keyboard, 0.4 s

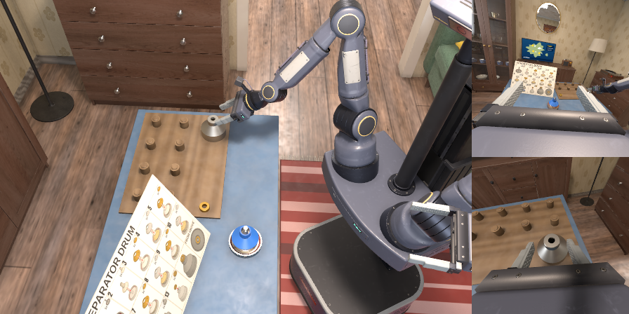R -55 1099 1066, -78 61 14, 18 0 98, 66. L 369 801 438, -96 7 27, 26 -8 96, 110. Base. Camera 1213, 0 78 62, 100 0 0

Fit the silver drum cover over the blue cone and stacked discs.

R> w2 e1
